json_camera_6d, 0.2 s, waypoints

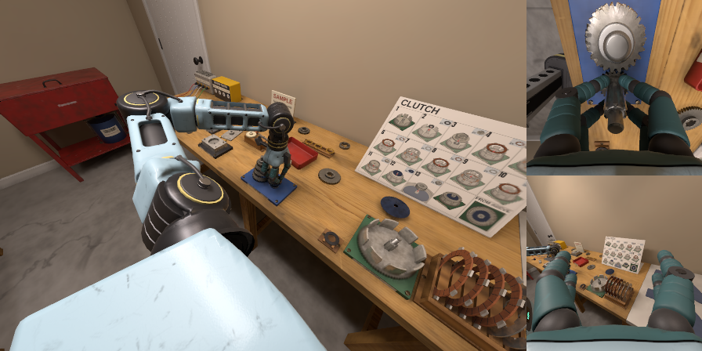R 417 194 -124, 20 -65 73, 97 21 -8, 112, tips 19 -66 131, 19 66 131, -19 66 131, -19 -66 131. L 43 2 624, 0 69 73, 69 -52 49, 10, tips 19 13 130, 19 -13 130, -19 -10 130, -19 10 130. Base. Head 59 46. Camera 1395, 0 -70 -72
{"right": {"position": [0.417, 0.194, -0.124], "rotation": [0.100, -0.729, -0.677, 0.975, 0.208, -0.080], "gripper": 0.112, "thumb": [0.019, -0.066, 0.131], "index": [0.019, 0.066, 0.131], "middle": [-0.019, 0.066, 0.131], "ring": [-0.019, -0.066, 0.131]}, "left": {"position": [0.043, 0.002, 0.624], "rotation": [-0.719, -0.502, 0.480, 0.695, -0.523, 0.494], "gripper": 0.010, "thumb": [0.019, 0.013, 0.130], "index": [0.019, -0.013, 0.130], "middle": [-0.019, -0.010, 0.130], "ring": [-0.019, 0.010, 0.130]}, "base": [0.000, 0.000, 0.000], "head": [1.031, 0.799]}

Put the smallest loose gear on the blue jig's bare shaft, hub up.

{"right": {"position": [0.416, 0.194, -0.124], "rotation": [0.099, -0.729, -0.677, 0.975, 0.207, -0.081], "gripper": 0.112, "thumb": [0.019, -0.066, 0.131], "index": [0.019, 0.066, 0.131], "middle": [-0.019, 0.066, 0.131], "ring": [-0.019, -0.066, 0.131]}, "left": {"position": [0.043, 0.011, 0.632], "rotation": [-0.719, -0.497, 0.486, 0.695, -0.520, 0.497], "gripper": 0.000, "thumb": [0.018, 0.002, 0.125], "index": [0.019, 0.005, 0.122], "middle": [-0.019, 0.005, 0.122], "ring": [-0.019, -0.005, 0.121]}, "base": [0.000, 0.000, -0.001], "head": [1.030, 0.799]}
